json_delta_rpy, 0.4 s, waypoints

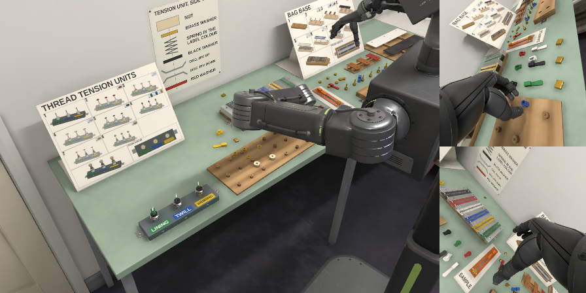R 442 -360 290, 0 0 -100, 100 0 0, 81, tips 13 -10 103, 18 89 104, 3 90 105, -11 90 102, -24 88 86. L 434 -117 56, 0 1 -100, -57 82 1, 20, tips 13 -23 105, 20 -56 105, 6 -55 105, -9 -34 55, -18 -33 50. Base. Camera -157 873 933, 54 -53 -65, -72 -69 -4

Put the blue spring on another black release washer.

{"right": {"position": {"x": 0.2, "y": 0.6, "z": 0.2}}, "left": {"position": {"x": 0.6, "y": -5.5, "z": -30.7}, "rotation": {"roll": -0.5, "pitch": -0.2, "yaw": -0.1}, "thumb": {"thumb_x": 0.2, "thumb_y": -0.7, "thumb_z": 0.2}, "index": {"index_x": 0.0, "index_y": 0.0, "index_z": 0.5}, "middle": {"middle_x": 0.0, "middle_y": -0.1, "middle_z": 0.0}, "ring": {"ring_x": 0.0, "ring_y": 0.0, "ring_z": -0.4}, "little": {"little_x": 0.4, "little_y": -0.4, "little_z": -0.4}}, "base": {"forward": 0.1, "left": 0.0, "turn_left": 0.0}}
